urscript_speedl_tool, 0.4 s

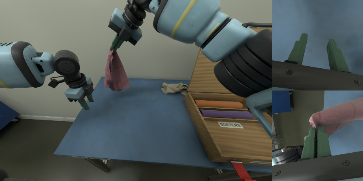R -96 124 412, -63 75 20, 78 59 20, 2. L -230 343 285, 0 100 -1, 9 1 100, 37. Base. Head 5 42. Camera 450, 0 67 74, 100 0 0

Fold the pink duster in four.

speedl(in_tool([-0.018, -0.020, 0.032, 0.03, -0.13, 0.67]), a=5) # right
rq_move(255) # right
speedl(in_tool([0.000, 0.000, 0.000, 0.00, 0.00, 0.00]), a=5) # left
rq_move(169) # left
set_base([0.000, 0.000, 0.000])
set_head([0.00, 0.00])
